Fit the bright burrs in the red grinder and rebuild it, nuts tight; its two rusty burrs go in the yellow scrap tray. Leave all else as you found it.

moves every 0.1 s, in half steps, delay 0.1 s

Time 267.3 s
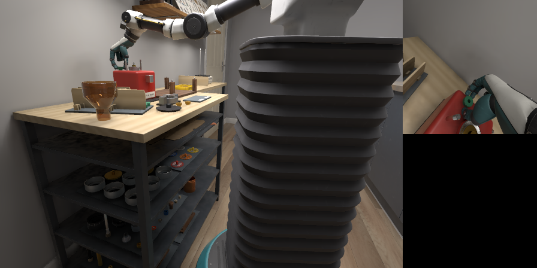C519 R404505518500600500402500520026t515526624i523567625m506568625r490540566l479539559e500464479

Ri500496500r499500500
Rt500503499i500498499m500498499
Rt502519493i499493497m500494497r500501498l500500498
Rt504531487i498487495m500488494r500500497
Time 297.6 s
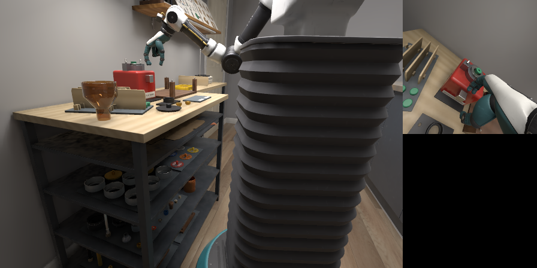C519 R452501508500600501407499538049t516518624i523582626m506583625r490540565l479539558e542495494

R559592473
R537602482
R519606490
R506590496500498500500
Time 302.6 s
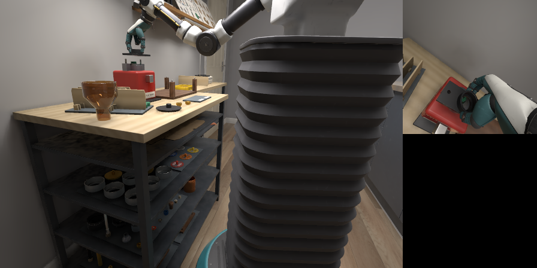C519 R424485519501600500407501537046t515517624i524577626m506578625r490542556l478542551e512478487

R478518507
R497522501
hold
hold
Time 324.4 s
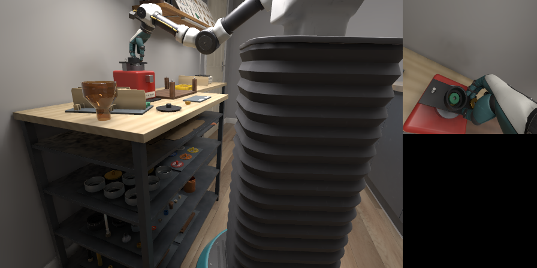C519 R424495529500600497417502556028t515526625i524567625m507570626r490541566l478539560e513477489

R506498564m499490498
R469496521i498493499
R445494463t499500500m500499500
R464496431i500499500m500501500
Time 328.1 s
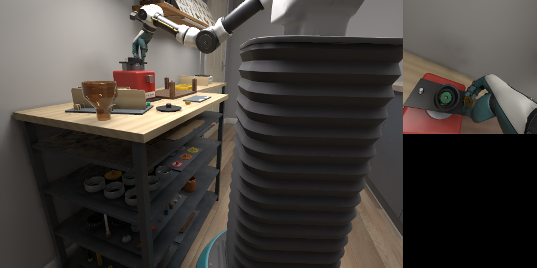C519 R425495534501600496426503567017t514531624i524563625m506563624r490540559l479540553e512475490

R501496498501586496500i497486495r500501498l500501498
R503494499501556498500t506528489r500501498
Rt509526490i497488496m500489496l500501499
Rt510525491i497489496r500501499
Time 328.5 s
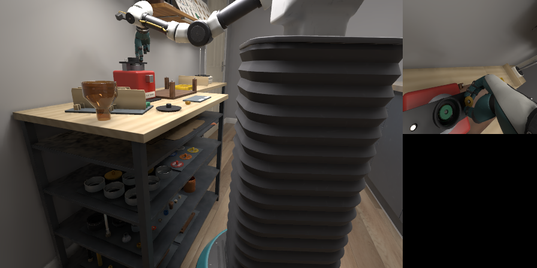C519 R424495534501600496465504594016t510531624i524561625m506564624r490542557l478541551e504470481

Rt510524491m499490496r499501499
Rt509523492i498490497
Rt504512496i499494498m500495498
Rt499500500i500499500m501500500r501499500
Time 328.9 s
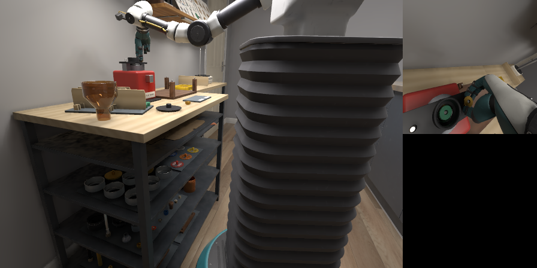C519 R425495534501600496466504594017t513531624i524562625m506563624r490543556l478542551e504470481

Rt499498500i500502500m501502500
R503494499t499497500i500504500m500505500
Rt501493499i500508499m500509500r500499502l500499502
Rt502493500i499508500m500506501r500499503l500499503
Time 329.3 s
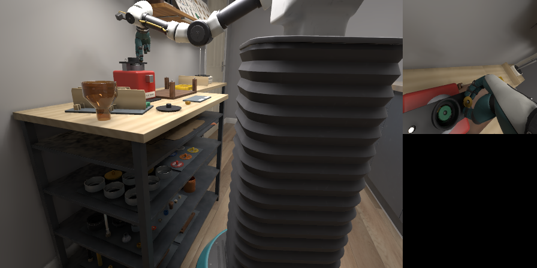C519 R425495534501600496466504594024t512527624i525565625m507567625r491542556l478542551e504470481

Rt503495500i499505500r499499507l500499504
Rt502499500l501497504
Rt501501500i500499500l501498504
Rr500500502l501499504
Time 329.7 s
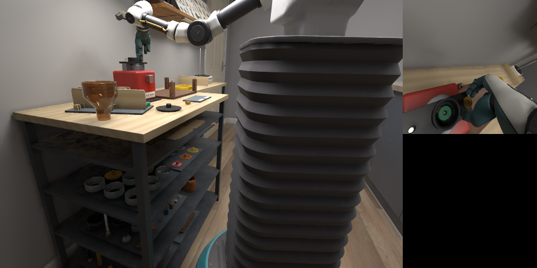C519 R425495534501600496466504594035t514522624i524571625m507571626r490540563l478539556e504470481

R503486497r500500502
R506466496r500500502
R517454489502496501500r500500502l500500501
R538458478502492501500
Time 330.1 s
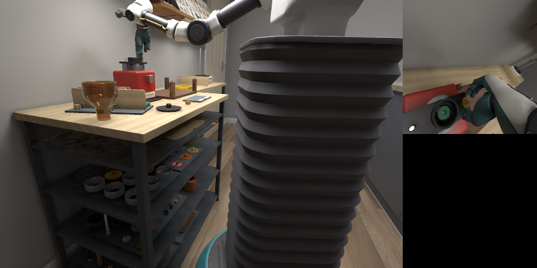C519 R425491534501600496465504594034t515522624i524570625m507571626r490540565l479539559e503469481

R560484465500486500500
R579514454500480500500
R586540451503478499500
R587556449503478499500
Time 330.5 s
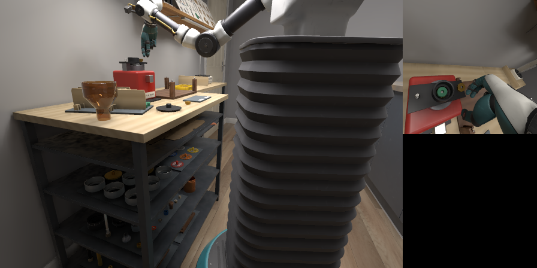C519 R437491527500600497456502590034t515522624i524570625m507571626r490540566l478539559e512479483

R584562450500478500500
R582564451500478500500
R580562451500480500500
R582564451500480500500
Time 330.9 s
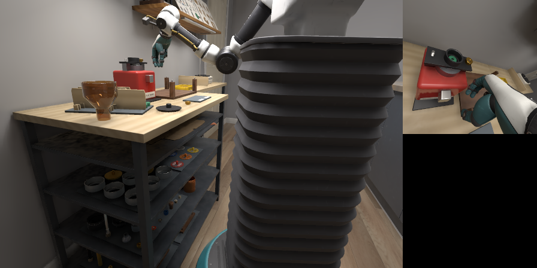C519 R454503518500600499443501582034t515522624i524570625m507571626r490540566l478539559e533495486

R582562451500480500500
R580562451500478500500
R580564451500478500500
R579562453500480500500
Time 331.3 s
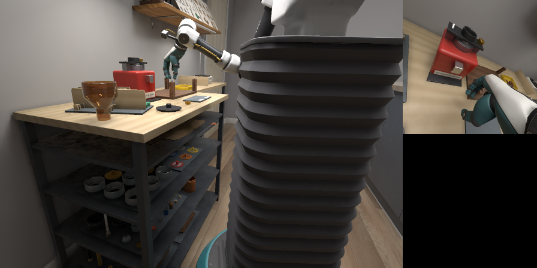C519 R470516509500600500431500573034t515522624i524570625m507571626r490540566l478539559e556503488

R579562454500480500500
R575562453500480500500
R561558461503484499500
R539550474503490499500
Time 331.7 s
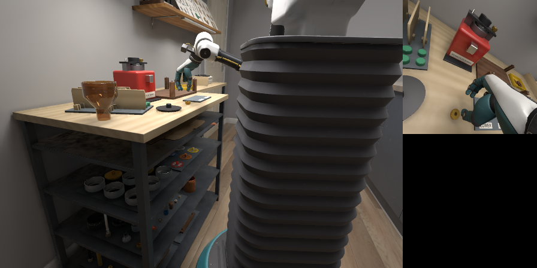C519 R486529500500600500422500563034t515522624i524570625m507571626r490540566l478539559e580504487

R518536485
R504518495
hold
R498498499498500499500
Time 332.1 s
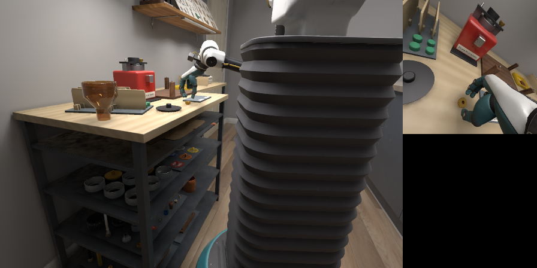C519 R489536498500600501420499560034t515522624i524570625m507571626r490540566l478539559e588505481

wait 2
R499498497
hold
R496500499
hold
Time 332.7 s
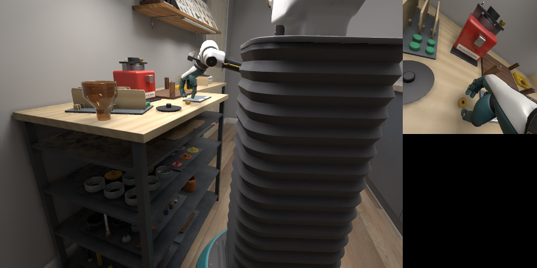C519 R489536498500600500420500560034t515522624i524570625m507571626r490540566l478539559e588505482

R496500499
hold
hold
hold
R499516497
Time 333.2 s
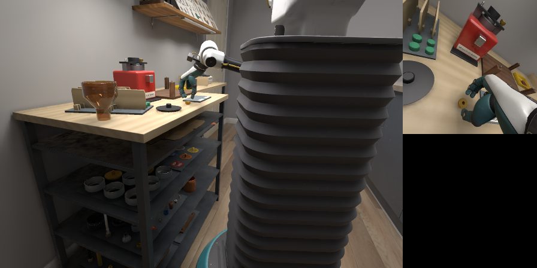C519 R489536498500600500420500560034t515522624i524570625m507571626r490540566l478539559e587505482

R498532499
R498534499500498500500
R499524497
R499512497
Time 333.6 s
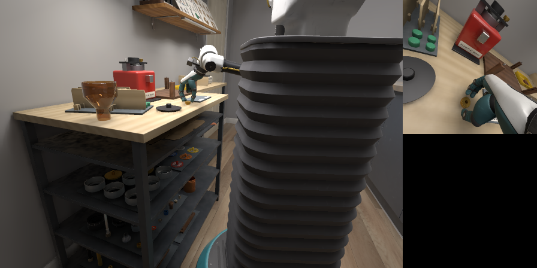C519 R489541498500600500420500560034t515522624i524570625m507571626r490540566l478539559e588506480

hold
hold
hold
Rt500510500i500490500m500494500
hold
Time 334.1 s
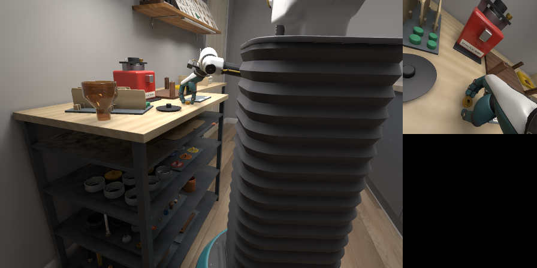C519 R489543498500600500420500560033t515523624i524570625m507571626r490540566l478539559e588506479

Rt500505500i500495500m500494500
Rt501499500m500494500
Rt501507498i499496499m499497499
Rt503521493i498489497m499492496r500500498l501500498
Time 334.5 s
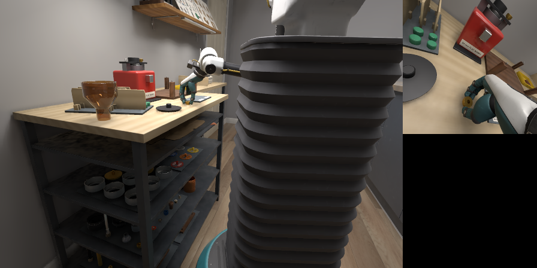C519 R489543498500600500420500560022t515527625i524564625m507564626r490540566l478539559e588506479

Rt503527490i498487496m499491495r500500497
Rt502525491l501500497
R499490497i498486496m500490496r500500497
R499474497t501522492r500500497l501500497
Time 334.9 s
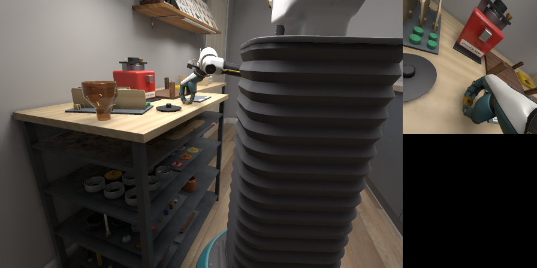C519 R489543498500600500420500560017t515531624i524563625m506564625r490540563l479539557e588506479

R492450499500496500500
R478428502500490500500t502523492r500500497l500500498
R457414506502480501500l500500498
R437412509500470500500
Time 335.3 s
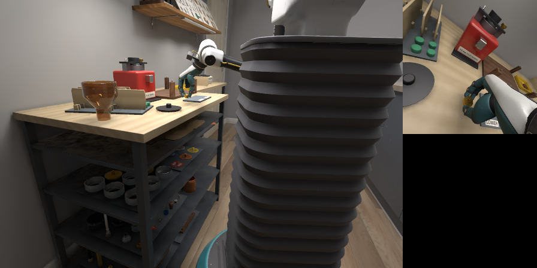C519 R486533499500600500417500556017t514531624i524562626m506564625r490540560l479539554e586504484

R424420508500462500500t503525491i497486495m500489496r500501498l500501498
R419430511500460500500t503527490i497485494m500488495r500501498
R420442509500462500500t503529488i497484493m499487494
R420448509500462500500t503528489i497484494r500501499l500501499
